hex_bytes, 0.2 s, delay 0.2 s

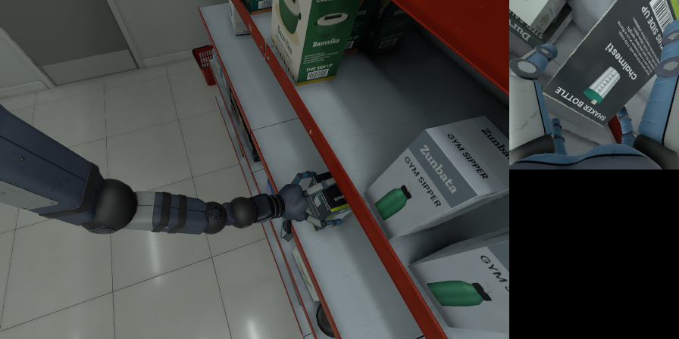R 191 615 263, 89 35 31, -33 0 95, 132, tips 0 -76 147, 109 0 134, 0 72 147, -110 0 133. Base. Camera 1584, 0 87 50, 100 0 0

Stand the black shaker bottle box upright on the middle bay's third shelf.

84C7FE6218008008000CF80080080080080080080081C8017F88007F4800800800
